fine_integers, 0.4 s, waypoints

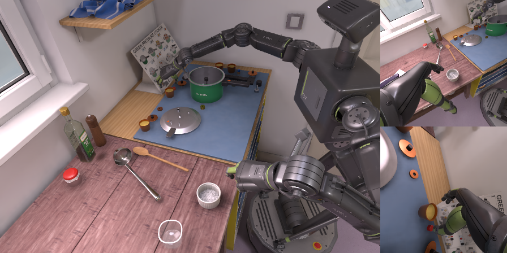R 669 -476 96, 6 -41 -91, 99 15 0, 72, tips 15 3 124, 24 90 125, 6 90 125, -10 41 66, -22 39 60. L 404 351 281, -17 -30 -94, -86 50 -1, 96, tips 15 12 123, 23 -106 124, 6 -106 125, -10 -40 66, -21 -39 60. Base. Camera 559 769 877, 1 -74 -67, -100 5 -7
66945,-47650,9585,18221,21170,-3884,7168,1476,329,12418,2404,8985,12504,615,9009,12484,-989,4053,6631,-2176,3876,5956,40398,35075,28126,14100,-24559,2562,9600,1512,1230,12299,2318,-10561,12426,591,-10626,12528,-991,-4019,6603,-2114,-3897,5993,0,0,0

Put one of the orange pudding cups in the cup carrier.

66877,-47639,5011,18234,21188,-3915,7149,1493,353,12404,2394,9061,12485,610,9030,12485,-994,4058,6584,-2155,3868,5950,40387,35065,28139,14098,-24555,2573,9600,1503,1195,12310,2260,-10573,12421,547,-10627,12528,-1008,-4028,6572,-2090,-3864,5994,-18,9,-2
